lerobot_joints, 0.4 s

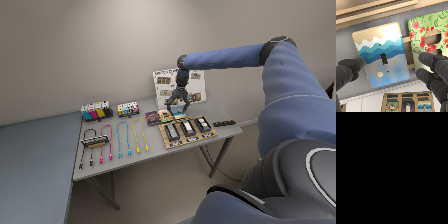R joints 93 61 -112 91 -67 5 62, 760 -528 924, 3 9 -100, 53 85 9, 87, tips 0 -56 177, 15 54 178, -15 54 178. Torso joints 817. Base. Head -32 43. Camera 127 -53 1637, 62 -38 -69, -53 -85 0
{"j1.pos": 93.2, "j2.pos": 61.1, "j3.pos": -111.9, "j4.pos": 90.7, "j5.pos": -66.9, "j6.pos": 4.6, "j7.pos": 61.6, "grip.pos": 57, "thumb_x.pos": 0.0, "thumb_y.pos": -56.1, "thumb_z.pos": 176.8, "index_x.pos": 15.2, "index_y.pos": 53.5, "index_z.pos": 178.1, "middle_x.pos": -15.2, "middle_y.pos": 53.5, "middle_z.pos": 178.1, "t1.pos": 816.5, "forward.pos": 0.0, "left.pos": 0.0, "turn_left.pos": 0.0, "pan.pos": -31.9, "tilt.pos": 43.0}

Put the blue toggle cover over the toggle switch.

{"j1.pos": 94.2, "j2.pos": 62.9, "j3.pos": -113.2, "j4.pos": 90.2, "j5.pos": -65.8, "j6.pos": 6.2, "j7.pos": 42.6, "grip.pos": 58, "thumb_x.pos": 0.0, "thumb_y.pos": -56.7, "thumb_z.pos": 176.8, "index_x.pos": 15.2, "index_y.pos": 54.4, "index_z.pos": 178.1, "middle_x.pos": -15.2, "middle_y.pos": 54.1, "middle_z.pos": 178.0, "t1.pos": 817.2, "forward.pos": 0.0, "left.pos": 0.0, "turn_left.pos": 0.0, "pan.pos": -31.9, "tilt.pos": 43.0}
